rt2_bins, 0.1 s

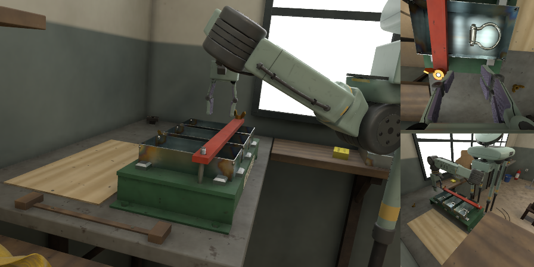R 603 -198 144, 0 0 -100, 100 7 0, 56. Base. Camera 405 762 289, 25 -94 -23, -96 -28 9

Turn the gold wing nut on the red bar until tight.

0 118 125 128 129 128 134 135 128 128 128
